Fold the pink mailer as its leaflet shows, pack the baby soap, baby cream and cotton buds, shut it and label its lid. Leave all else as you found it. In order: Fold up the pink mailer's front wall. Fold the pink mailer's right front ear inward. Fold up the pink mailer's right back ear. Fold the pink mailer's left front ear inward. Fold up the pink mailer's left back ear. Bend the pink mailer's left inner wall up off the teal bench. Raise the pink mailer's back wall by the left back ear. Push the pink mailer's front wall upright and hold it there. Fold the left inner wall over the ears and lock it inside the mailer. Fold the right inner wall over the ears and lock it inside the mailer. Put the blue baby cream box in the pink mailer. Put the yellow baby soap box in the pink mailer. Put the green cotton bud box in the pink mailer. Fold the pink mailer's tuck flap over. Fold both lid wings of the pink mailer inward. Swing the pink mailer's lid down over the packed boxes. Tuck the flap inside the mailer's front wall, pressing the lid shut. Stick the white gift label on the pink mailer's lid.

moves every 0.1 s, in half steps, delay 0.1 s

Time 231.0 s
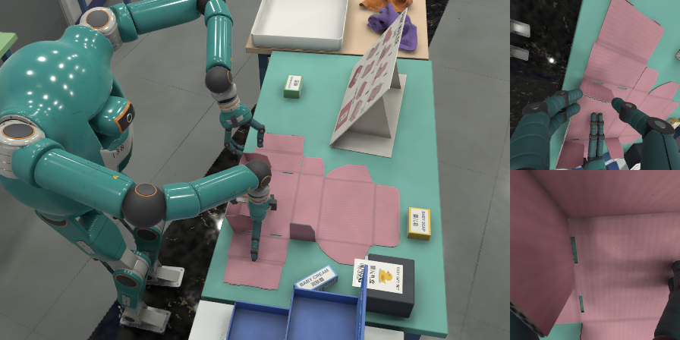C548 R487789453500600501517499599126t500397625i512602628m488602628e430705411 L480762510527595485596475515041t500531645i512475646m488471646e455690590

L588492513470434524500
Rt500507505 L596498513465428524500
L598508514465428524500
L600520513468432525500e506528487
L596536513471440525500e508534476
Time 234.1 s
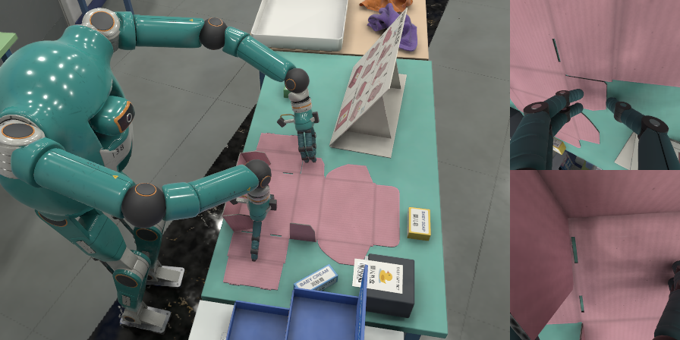C548 R487789453500600500517499599126t500398625i512603628m488603628e430705412 L526781517517589458526536589032t500525645i512476646m488475647e456713580

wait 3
Rm500493505 Lt500501500
L503504498
Ri500491506 L503504493t500502500
L503506493
L502506492
Ri500492506 L502508492
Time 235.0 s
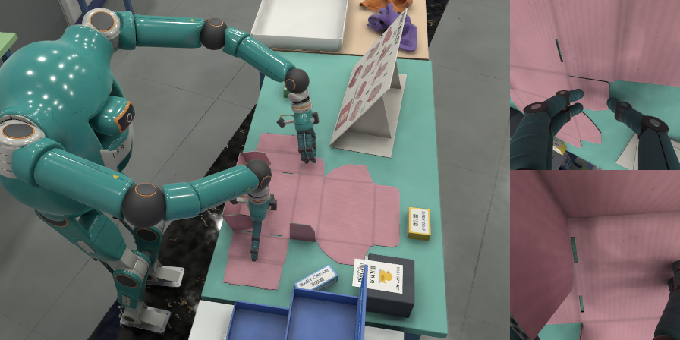C548 R487789453500600501517499599126t500398625i512602629m488602628e430705411 L526780516517589458526537589034t500526645i512476646m488475647e456712580

Rm500493505 L502508492
Rt500509507 L502506492t500500501
L502506492
L503506493
hold
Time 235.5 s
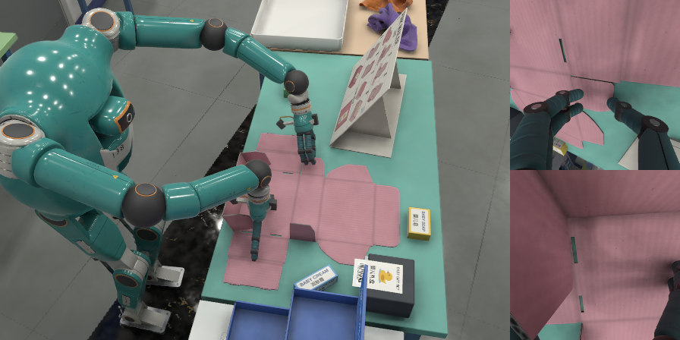C548 R487789453500600501517499599126t500398625i512602628m488602628e430705412 L525780514518589459526536589033t500526646i512476646m488475647e456712579

Ri500492506
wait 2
L504508495
L503508493
L502506492t500499500
L501506490
Rm500494505 Lt500498499
Rt500510507 L502508492t500497499
